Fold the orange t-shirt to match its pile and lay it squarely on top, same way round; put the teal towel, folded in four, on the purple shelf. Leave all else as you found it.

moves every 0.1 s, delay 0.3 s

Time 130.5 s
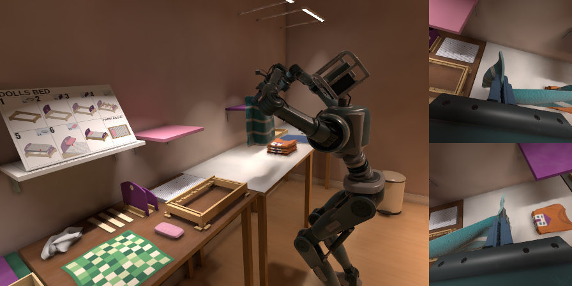C514 R589530644445571545563500578004e671519667 L551531593443571541559500581004e557526509

R480518514501504500500 L480518515500497501500
R481519515500504500500 L480518515501497500500
R481519514500503500500 L480519515501496500500e497505510
R481519514500503500500 L481519515500496500500
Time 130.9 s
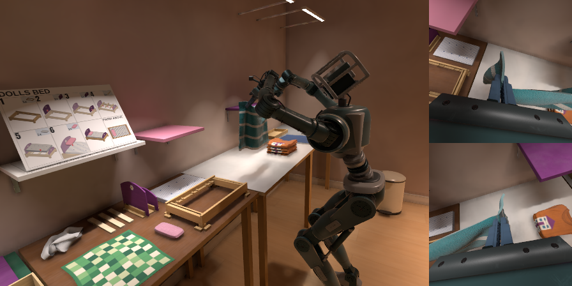C514 R581538650447571548567500574004e666523667 L542538600441571538555500584004e554530514

R481519514500503500500 L482519515500497501500
R480519515500504500500 L480520515500497500500
R479520515501504500500 L479519516500496500500
R478519516501504500500 L479520516500496500500
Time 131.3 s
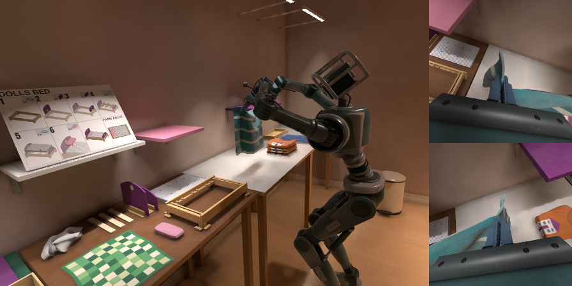C514 R573546656450571550570500571004e661527667 L534546606439571535550500587004e553533518

R478520516500504500500 L479520517500496501500
R480520515500504501500 L480520515500496500500
R482522513500503501500 L483521514500497500500e499506513
R486523510500503500500 L486522510501497500500
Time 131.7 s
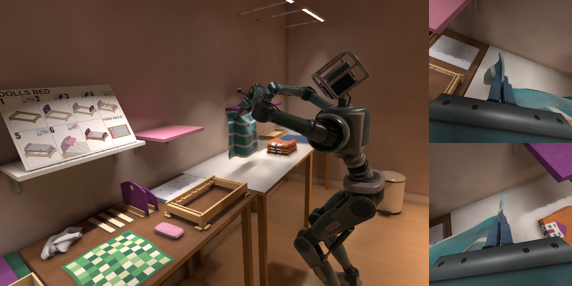C514 R564554663453571552574500567004e655531666 L526554613437571532546500589004e552536525

R490524507500503500500 L490525507500497501500
R494527505 L493528504
R497530503 L497530503500499500500
R501530500 L501529499
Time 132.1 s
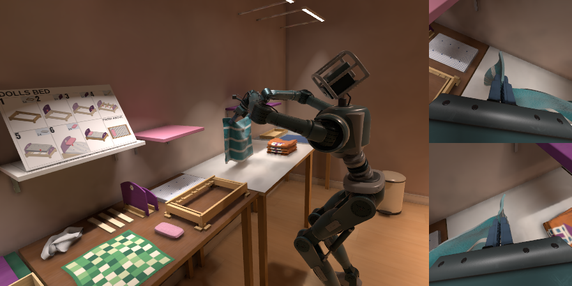C514 R557563668455571554577500564004e650536666 L519563619436571529542500591004e551540529

R506527496500501500500 L505526495
R513523490 L513524490e497506490
R519522485 L519522486
R521521485 L520521484500499500500
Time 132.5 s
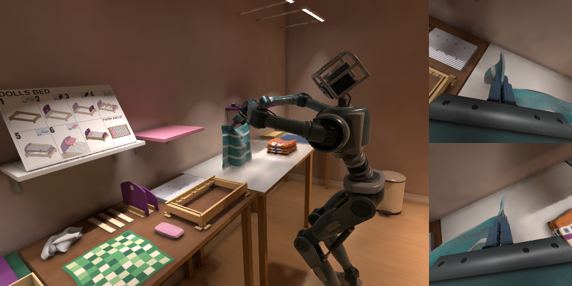C514 R556575669456571555578500563004e650541668 L518575619435571529540500591004e549546528

R520522486 L519522485
R519521486 L519521486
R519521486 L519520486
R520520486 L519520485
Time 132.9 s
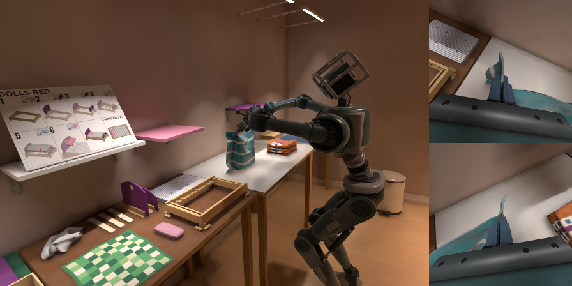C514 R563584663455570555578500562004e653543671 L525585614435570529540500592004e548548523

R520521486 L519520486
R519520485500500499500 L519520486e499504493
R519520485e501504502 L519521486
R519520486e500503501 L519520486500501500500
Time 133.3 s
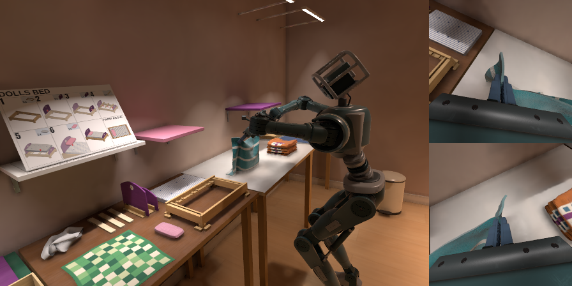C514 R571593657455570555578500562004e655546673 L533593608435570529540500592004e547552520

R519520486500499500500 L519520486
R519521486 L519520485
R519520486500499500500 L519520485499501499500
R520520485499499499500 L519520485
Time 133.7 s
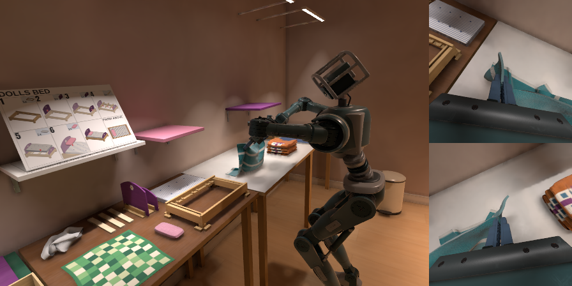C514 R579602651455570555578500563004e655548673 L541602602435570529541500591004e546555517

R520520485 L519520486500501500500
R520520486500499500500 L520520486500501500500
R519519486500498500500 L520519486500502500500e499508498
R519519485 L519519485e499507499
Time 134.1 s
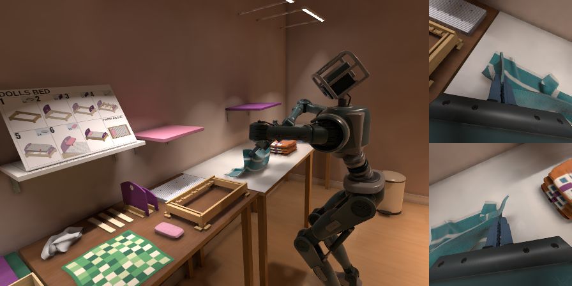C514 R587610645455571554577500564004e654552674 L549610595436571530542500591004e546559515

R519519485500498499500 L519518485500502500500
R516515488 L516515488
R512510492500499500500 L512511491
R506506496 L506506496
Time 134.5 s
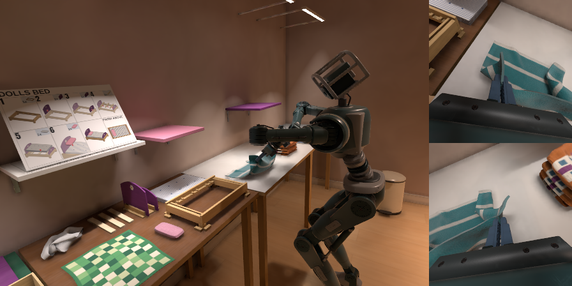C514 R595618639453571553575500566004e652556673 L557618589437571532545500590004e546563515

hold
hold
L500500500500501500500
hold
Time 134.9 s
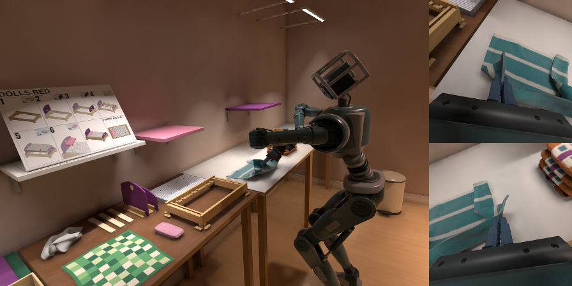C514 R599622636452571552574500567004e651558673 L561622586437571532546500589004e546565515

hold
hold
hold
hold
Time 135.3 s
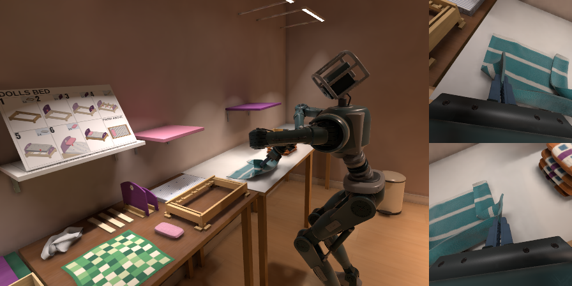C514 R599622636453571552574500567004e651558673 L561622586437571533546500589004e546565515

hold
L499500501 B499500500
R498500501 L498500501 B498500500
R497500503 L497500502 B496500500
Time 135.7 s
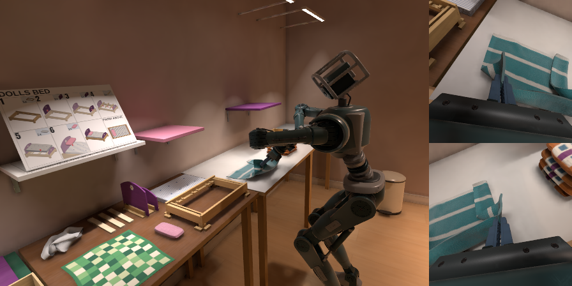C514 R599622636453571552574500567004e651558673 L561622586437571533546500589004e546565515

R495500504 L495500503 B494500500
R494500504 L494500505 B492500500
R493500505 L493499505 B491500500
R492500506 L492500506 B490500500
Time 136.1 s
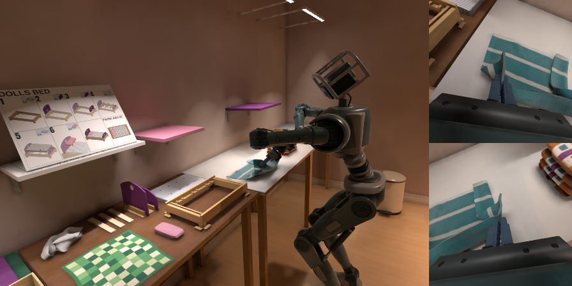C514 R599622636453571552574500567004e652558672 L561622586437571533546500589004e547565514

R491500507 L491500507 B489500500
R490500508 L490500507 B487500500
R489499508 L489500508 B486500500
R488499509 L488500509e500496502 B485500500
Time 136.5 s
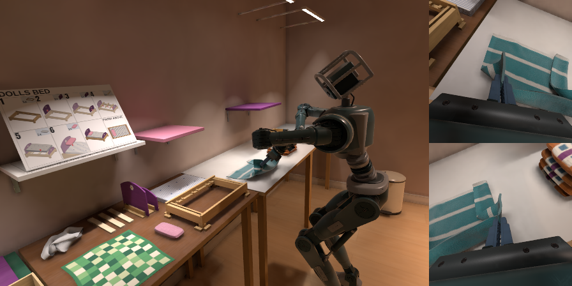C514 R598622636453571552574500567004e656558670 L560622586437571533546500589004e550565511

R487500509 L487500510 B485500500
R487501510 L487500510 B484500500
R487501510 L487500509 B483500500
R487500510 L487500510 B483500500
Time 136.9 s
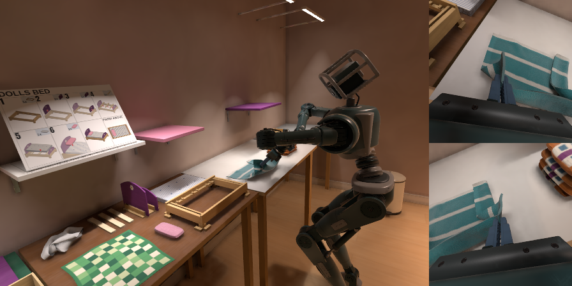C514 R598622636453571552574500567004e661557668 L560622586437571533546500589004e554565509

R487499510 L487500510 B483500501
R486500510 L486500510 B483500501
R486500510 L486500510 B483500500
R486500509 L487500510e500496505 B483500500
